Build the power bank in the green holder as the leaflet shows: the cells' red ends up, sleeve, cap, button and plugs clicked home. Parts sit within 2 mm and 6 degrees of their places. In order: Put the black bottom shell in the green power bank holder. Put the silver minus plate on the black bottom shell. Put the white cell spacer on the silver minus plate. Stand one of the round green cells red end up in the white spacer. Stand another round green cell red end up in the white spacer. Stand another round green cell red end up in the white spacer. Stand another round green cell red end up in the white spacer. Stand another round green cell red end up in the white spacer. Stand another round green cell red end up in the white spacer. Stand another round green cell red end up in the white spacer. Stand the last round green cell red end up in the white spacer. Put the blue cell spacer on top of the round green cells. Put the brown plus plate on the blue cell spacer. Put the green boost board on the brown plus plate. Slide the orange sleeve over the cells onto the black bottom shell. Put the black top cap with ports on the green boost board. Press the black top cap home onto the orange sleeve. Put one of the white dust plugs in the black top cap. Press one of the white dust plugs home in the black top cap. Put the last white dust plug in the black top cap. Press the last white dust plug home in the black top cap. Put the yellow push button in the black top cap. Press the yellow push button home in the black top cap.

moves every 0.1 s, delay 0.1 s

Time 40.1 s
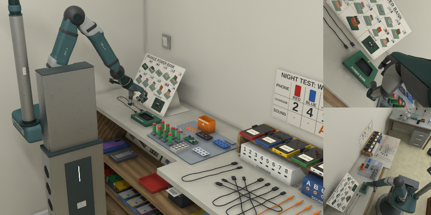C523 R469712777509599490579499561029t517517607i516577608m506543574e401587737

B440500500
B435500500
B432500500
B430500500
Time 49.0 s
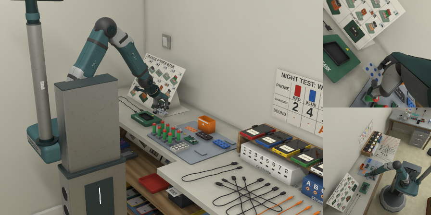C523 R497717767504600496573500569022t516521606i517572608m506544566e438594710

B554500499
B548500500
B542500500
B534500499
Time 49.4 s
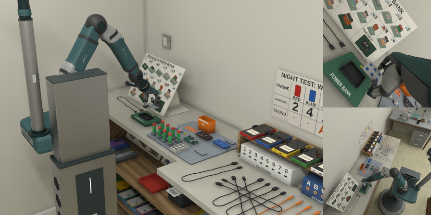C523 R485717786504600496573500569022t516521606i517572608m506544566e425594729

B525500499
B517500500
B508500500
hold
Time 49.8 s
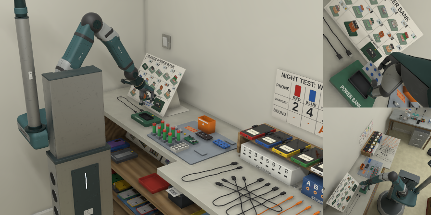C523 R480717794504600496573500569022t516521606i517572608m506544566e419594739

hold
R499508497
R497518496500500499500
R497527494
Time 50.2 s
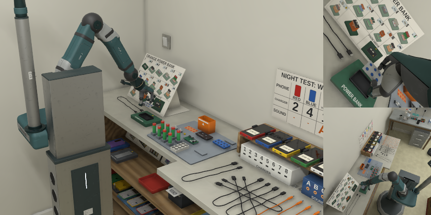C523 R479720793504600496573500568022t516521606i517572608m506544566e419595740

R497531494501500499500
R497527495
R498520498
R499510499
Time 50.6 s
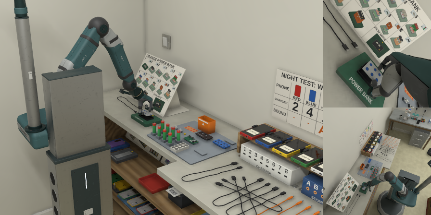C523 R478731791505600497573498568022t516521606i517572608m506544566e425600744

R500503500
hold
hold
R501503500500500499500
R501505500
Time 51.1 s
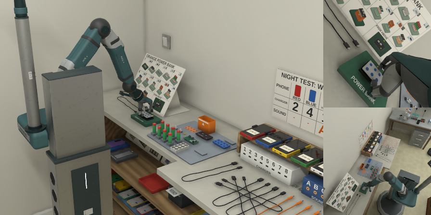C523 R478733791505600497573498568022t516521606i517572608m506544566e427602746

R500504500500500499500
hold
hold
R500500500500500500500
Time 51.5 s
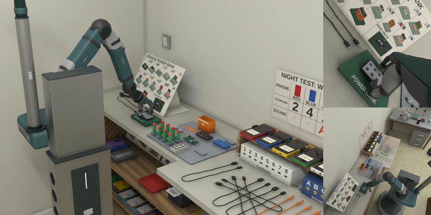C523 R478734791506600497573497569022t516521606i517572608m506544566e427603746

hold
R500500501
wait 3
Rt500501500i500498500
Rt501500500i500499500
Rt500498500i500502500
Rt499497500i499503500
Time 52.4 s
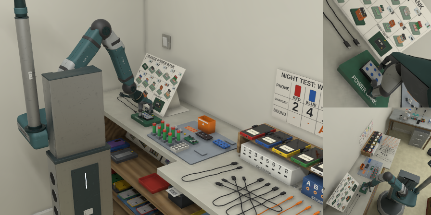C523 R478735791506600497573497569022t517521607i517572608m506544566e428603746

Rt499497500i500503500
Ri500502500m500500503
R500497500m500500506
R500492500m500500506
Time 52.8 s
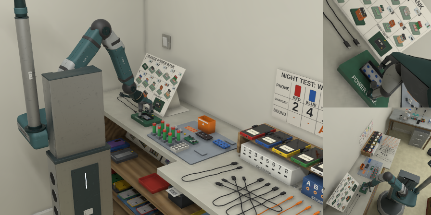C523 R478734791506600497573497569027t516518607i516575608m506544566e428603746

R500488500m500500504
R500488500m500500503
R500491500
hold
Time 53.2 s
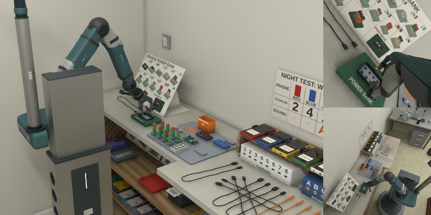C523 R478730791506600498573497569027t516517607i516576608m506543573e425600744

R500498500
hold
hold
Rt500500501i499501502
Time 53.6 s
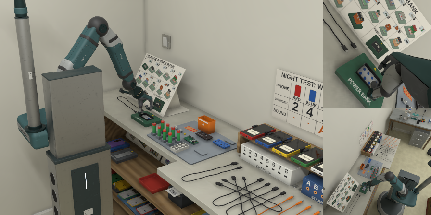C523 R478729791506600498573497569027t516517607i516576608m506543574e424599744

Rt501496508i498507510
Rt502487515i498518516
Rt500477515i500523513
Rt497475508i502518506
Rt499484502i501508501
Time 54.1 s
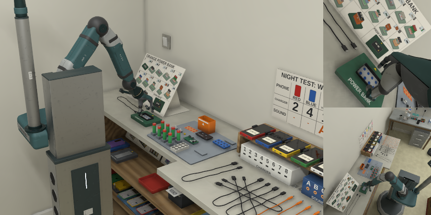C523 R478729791506600497573497569049t518505621i514595624m506543574e424599744

Rt499494500i500505499
Rt500498499
Ri500502499
Rt500499500
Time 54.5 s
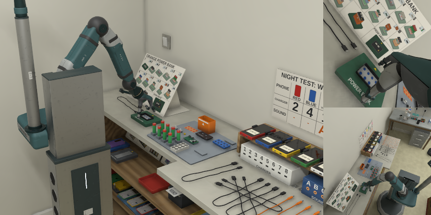C523 R478729791506600497573497569071t515488623i515605624m506543574e424599744

R500495497501501499500t500514502i500489502
R501485491502503499500t500515502i500483502
R503475484502504498500t500513501i500484501
R505467478503506497500i500489500
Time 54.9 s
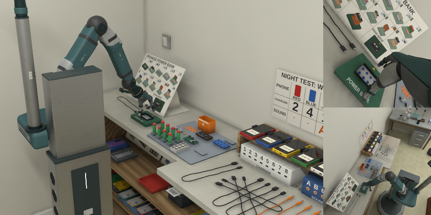C523 R479726790507600499574496567058t515497624i515595626m506543574e423598742

R504467478503506497500t500506500i500489500
R503473482503505498500t500500498i500494500
R503483488502504499500t500500498i500496500
R502493494t500507499i500496500
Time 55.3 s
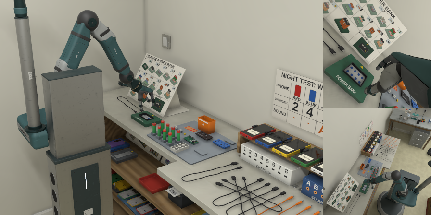C523 R480713782511599503579489561041t515506625i515581626m506543574e414590732

Rt500511500
Rt500501500i500498500
Rt500503500i501494499m500500498
Rt500503500i500500499m500500501
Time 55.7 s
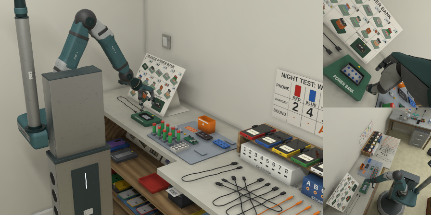C523 R481711780511599503580489559033t515513625i515577626m506543574e413589731

Rt500504500i500501500m500500501 B498500500
Rt500501500i500502501m500500501 B489500500
Rt500503500i500496500m500500498 B475500500
Rt500501500i499500500m500501500 B462500500
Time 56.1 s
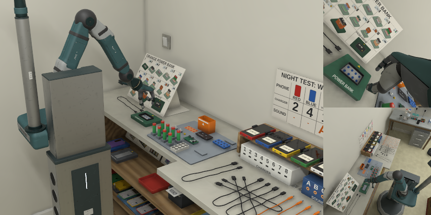C523 R481711779512599503580489559031t515514625i515577625m506543574e414589729

Rt500502500i500501500m500500501 B451500500
Ri500503500m500500501 B444500500
B439500500
B437500500
